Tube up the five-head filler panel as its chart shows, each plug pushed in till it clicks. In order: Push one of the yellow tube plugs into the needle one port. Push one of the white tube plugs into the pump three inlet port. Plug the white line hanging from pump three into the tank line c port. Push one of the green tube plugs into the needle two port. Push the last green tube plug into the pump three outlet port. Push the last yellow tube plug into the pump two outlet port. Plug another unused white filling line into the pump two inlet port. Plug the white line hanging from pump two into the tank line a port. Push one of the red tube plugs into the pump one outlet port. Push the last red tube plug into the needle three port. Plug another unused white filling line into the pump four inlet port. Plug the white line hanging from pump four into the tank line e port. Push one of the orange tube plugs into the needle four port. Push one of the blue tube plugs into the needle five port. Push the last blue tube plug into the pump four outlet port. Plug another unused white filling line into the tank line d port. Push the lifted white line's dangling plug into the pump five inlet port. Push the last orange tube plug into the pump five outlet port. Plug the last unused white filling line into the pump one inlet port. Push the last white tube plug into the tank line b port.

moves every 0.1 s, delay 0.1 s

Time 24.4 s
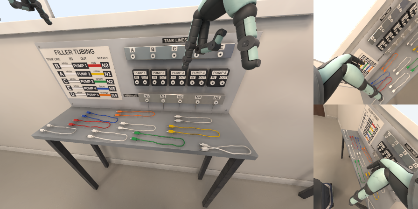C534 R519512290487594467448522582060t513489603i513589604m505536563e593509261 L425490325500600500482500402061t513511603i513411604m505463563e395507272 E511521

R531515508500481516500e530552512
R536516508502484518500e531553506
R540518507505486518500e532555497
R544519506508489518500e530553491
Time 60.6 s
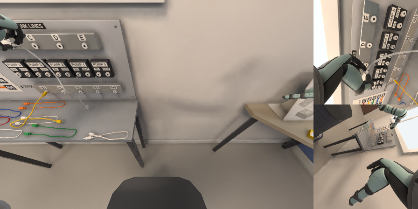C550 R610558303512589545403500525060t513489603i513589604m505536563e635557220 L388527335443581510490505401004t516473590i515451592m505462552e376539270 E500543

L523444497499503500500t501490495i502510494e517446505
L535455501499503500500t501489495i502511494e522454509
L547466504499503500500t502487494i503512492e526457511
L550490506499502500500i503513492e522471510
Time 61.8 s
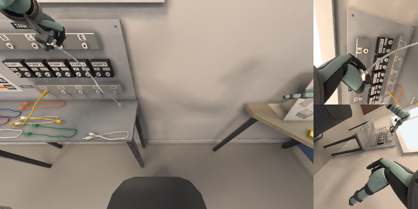C550 R610557303512588545403500525060t513489603i513589604m505536563e635557220 L417542337443582510483500401003t514473590i515452592m505462552e379531272 E500543

L500559496
L499555496
L499550496
L499541497
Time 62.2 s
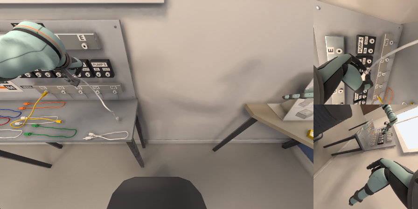C550 R609558303512589545403500525060t513489603i513589604m505536563e634557220 L417567336443582510483500401003t514473590i515452592m505462552e375542269 E500543

L500530497
L500515498t502489495i503511493
Lt501493497i501508496
L500499499t501494498i501506497
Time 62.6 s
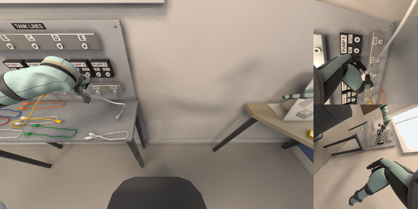C550 R609558303512589545403500525060t513489603i513589604m505536563e635557220 L417579335444582510483500401003t514473590i515452592m505462552e374546269 E500543

hold
Lt501494498
hold
hold
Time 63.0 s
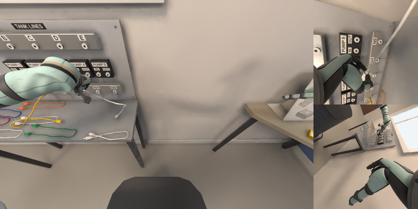C550 R609558303512589545403500525060t513489603i513589604m505536563e634557220 L417579335444582510483500401004t514473590i515451592m505462552e374546269 E500543

hold
hold
hold
hold
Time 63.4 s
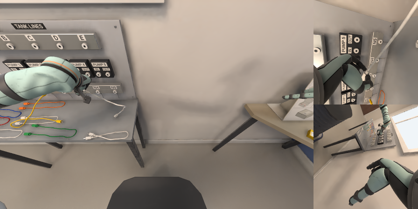C550 R609558303512589545403500525060t513489603i513589604m505536563e634557220 L417579335444582510483500401004t514473590i515451592m505462552e374546269 E500543

L485499498493509501500
L472499497486518502500
L470497497484521503500t501493497i502508495
L473497497484522504500t501491496i502509494
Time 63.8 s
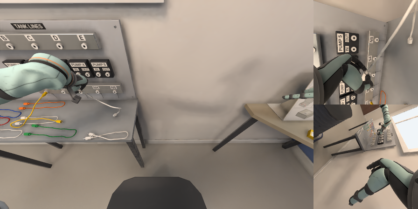C550 R609558303512589545403500525060t513489603i513589604m505536563e634557220 L410579335443582508467486407004t514473590i515451592m505462552e370542260 E500543

L476498498484522506500t501490496i502511494
L478498499484522508500t501489495i502511493
L479498499485523509500t502488494i503513492
L479499499486523510500t502487494
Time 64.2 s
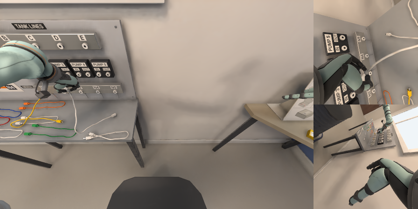C550 R610558303512589545403500525060t513489603i513589604m505536563e635557221 L399578334438578508441461429004t513473590i515452592m505462552e369540257 E500543

L479499499487522512500
L479498500488522514500t502489495i502511493
L479498501489522515500t502490496i502510494
L479499503491522516500t502492497i501509495
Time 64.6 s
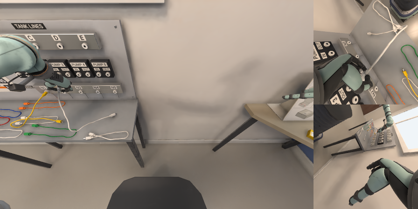C550 R610558303512588545403500525060t513489603i513589604m505536563e635557221 L390578335429568517432438462003t513472590i518452592m505462552e370541258 E500543

L478499505493522517500t503491496i499510494
L477498508494521517500t503490496i501511493
L476498516495520516500t502488495i500512492
L478499523497517515500i498512492
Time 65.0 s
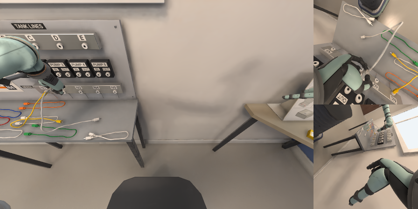C550 R609558303512588545403500525060t513489603i513589604m505536563e635557220 L380577339422553535441420491003t513472590i520452592m505462552e370543260 E500543

L487499526499510509500t503488495
L495499525i501513492
L499498517501501501500
L500498508
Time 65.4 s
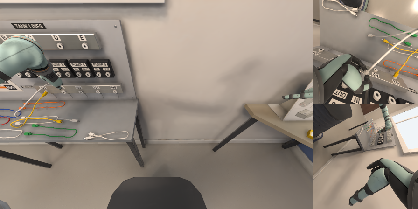C550 R610558303512589545403500525060t513489603i513589604m505536563e635557220 L374577350422545544450414500003t512472590i516452592m505462552e373548267 E500543

Lt504489495i502511493
L500498499t503493497i501508495
Lt503495498i501506496
hold
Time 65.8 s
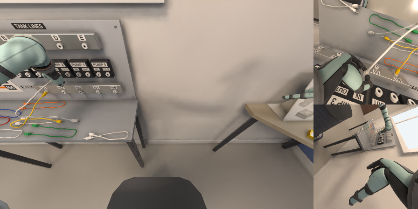C550 R610558303512588545403500525060t513489603i513589604m505536563e635558220 L374577352422545544450413500004t514473590i515452592m505462552e374548268 E500543

hold
hold
hold
hold
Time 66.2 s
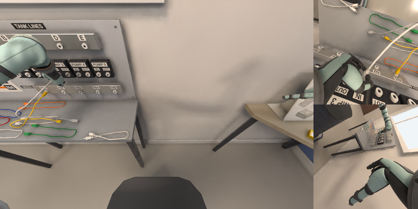C550 R610558303512589545403500525060t513489603i513589604m505536563e635557220 L374577352422545544450413500004t515473590i515451592m505462552e374548268 E500543

hold
L499500502
L498501504
L498501505
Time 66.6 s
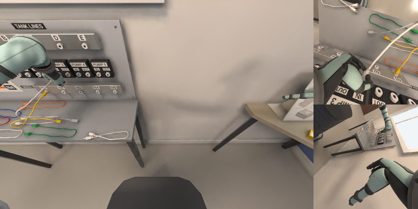C550 R610558303512588545403500525060t513489603i513589604m505536563e635557220 L374578353422545544450413500004t515473590i515451592m505462552e374548269 E500543

L500499504
L501498504t500494498
L500498503
L501498503
